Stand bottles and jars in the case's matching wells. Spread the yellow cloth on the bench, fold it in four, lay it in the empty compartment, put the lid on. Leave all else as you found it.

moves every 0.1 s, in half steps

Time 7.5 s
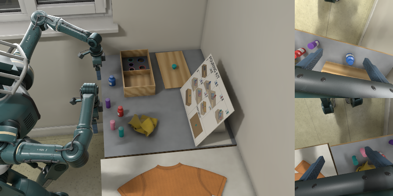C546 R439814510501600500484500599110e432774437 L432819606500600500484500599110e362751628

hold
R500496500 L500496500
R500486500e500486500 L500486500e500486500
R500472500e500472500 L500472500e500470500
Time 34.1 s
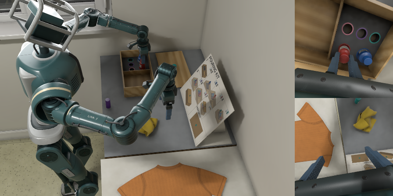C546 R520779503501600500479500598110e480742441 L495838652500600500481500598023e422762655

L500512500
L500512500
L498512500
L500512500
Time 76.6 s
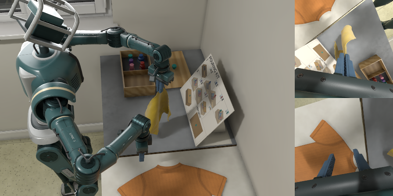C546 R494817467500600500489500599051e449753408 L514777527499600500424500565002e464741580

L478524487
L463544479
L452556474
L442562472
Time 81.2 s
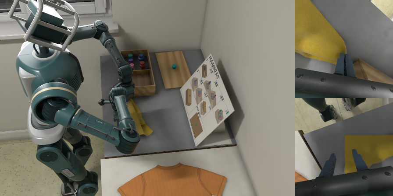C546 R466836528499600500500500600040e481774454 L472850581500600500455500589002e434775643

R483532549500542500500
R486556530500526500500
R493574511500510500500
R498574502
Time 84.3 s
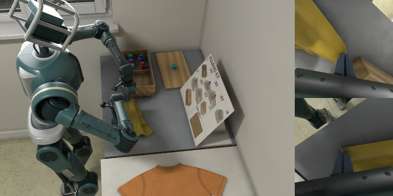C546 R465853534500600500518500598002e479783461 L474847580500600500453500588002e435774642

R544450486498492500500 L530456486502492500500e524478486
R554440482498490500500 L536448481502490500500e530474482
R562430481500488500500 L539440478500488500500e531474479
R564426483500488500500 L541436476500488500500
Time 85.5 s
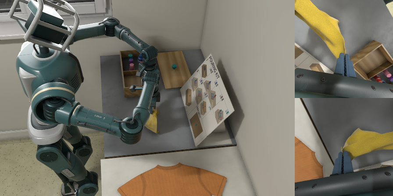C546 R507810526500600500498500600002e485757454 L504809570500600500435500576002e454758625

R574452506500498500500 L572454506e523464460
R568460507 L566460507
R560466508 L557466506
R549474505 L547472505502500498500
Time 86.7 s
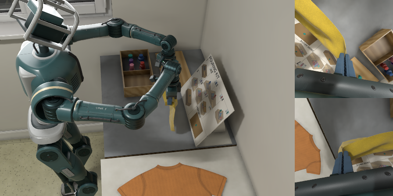C546 R527797528500600500497500600002e487749465 L525797572500600501434500575002e461749611

hold
hold
hold
R496514501 L496514501
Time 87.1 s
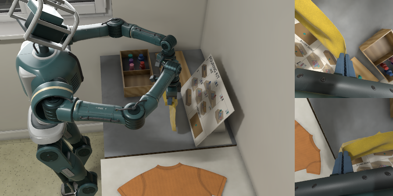C546 R527797528500600500497500600002e487749465 L525797572500600501434500575002e461749611

R490532501 L490530499
R478554499 L478554499
R465566497 L465568497498498500500
R447576493 L449576493
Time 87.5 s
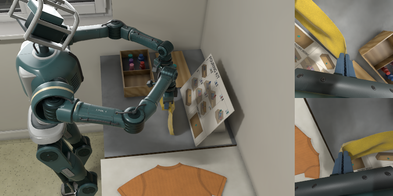C546 R523807528500600500497500600002e487754462 L520807571500600500434500575002e459755615

R434574493 L436574491e478534544
R428574492 L428574492
R426572492 L426572492
R426572490 L426572490
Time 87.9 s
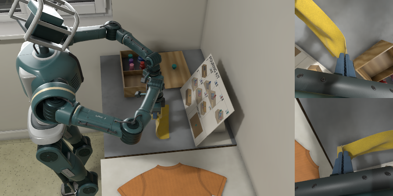C546 R511821526500600500497500600002e484763456 L508821570500600500433500575002e454763624

R426572490 L426572490
R426568492 L426570492
R426564492 L426566492
R426556492 L428558490
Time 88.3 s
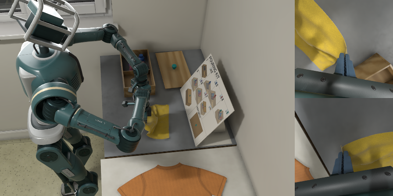C546 R493838524500600500497500600002e481770452 L491837568500600500433500574002e448771629

R426548492 L428550490e478524517
R426544492 L426546492e478520517
R428542490 L426542492500502502500
R436540491 L434540493
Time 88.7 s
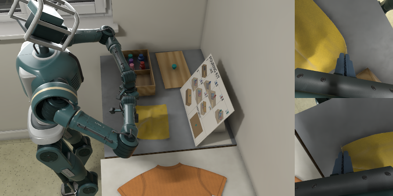C546 R480847523500600500497500600002e478776450 L477846566500600500433500574002e443776632

R449536493 L449538493
R471532498500500502500 L469534496
R492526501 L488526500
R502518500 L500518502
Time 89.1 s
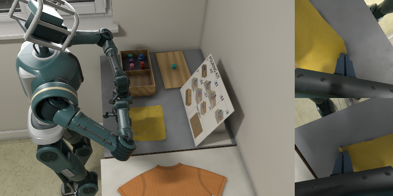C546 R471855522500600500497500600002e476781450 L468854565500600500434500575002e441781633

R504510499 L504512501
L504506499
R502502500
hold
R500502500
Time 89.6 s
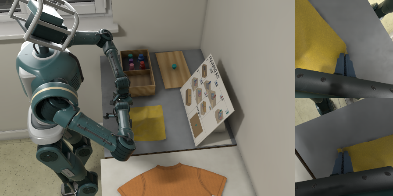C546 R471856522500600500497500600002e476781450 L468856565500600500434500575002e440781632

R500502500500500500510 L500500500500500500510
R500502498
R501502496500500500521 L499500504500500500521
R501502492 L495500507
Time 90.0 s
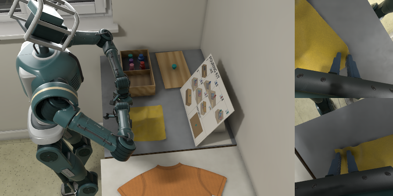C546 R472856522500600500497500600021e476781450 L468856566500600500434500575021e440781633

R500502488500500500509 L493500509500500500509
R500498486 L491496509
R500492486 L491490509
R502476488500502500500 L493476509
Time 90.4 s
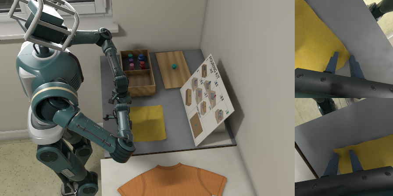C546 R472855519500600500497500600030e476780447 L467855567500600500434500575030e439781635

R505460489500506500500 L497462508500506500500
R513454494500518500500 L505456505500518500500e508468511
R520458497500534500500 L510460503500532500500
R532466498500550500500 L521470503500548500500
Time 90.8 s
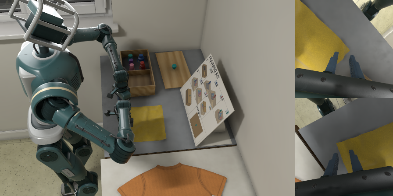C546 R473848518500600500507500600030e476776444 L467848569500600500441500581030e440775637

R538474499498560500500 L525482505500560500500
R542480500498564500500 L529486504500566500500
R543482502500566500500 L529488504500568500500
R542482500500568500500 L529486504500568500500
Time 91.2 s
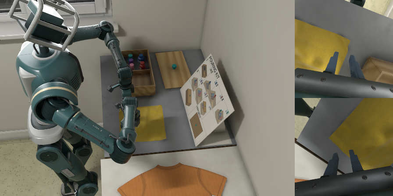C546 R482842518500600500554500584030e476776443 L473843570500600500487500599030e442771636

R542482500500566500500 L529486504500566500500e514474496
R542482500500566500500 L529486504500566500500e514472496
R542480500500566498503 L529488504500566500500
R540480500498566498500 L529488502500568500500
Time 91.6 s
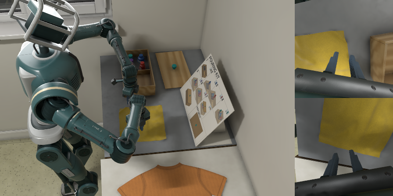C546 R490838517500600501584500554030e476775444 L478841570500600500529500596030e445766635

R538482501498562500500 L529486504500568498500
R533486501500548500500 L529486504500566498500
R524490501500534500500 L529486504500566500500
R512496500500520500500 L529488504500568500500
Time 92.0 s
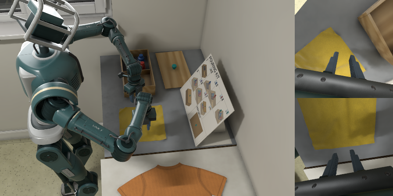C546 R498834518500600500599500514033e477775445 L485838571500600500575500567030e447763634

L529486504500568500500e511484490
R500500500 L527488502500564500500e511482490
L527488504500558498500
L521492503500546498500
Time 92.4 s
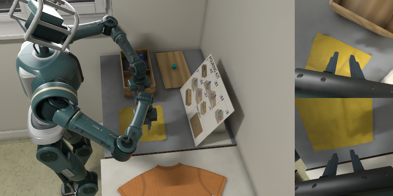C546 R499834517500600500599500511033e477775446 L491835572500600500597500526030e449760632

L512494502500530500500
L506496499500516500500
L502498500
hold
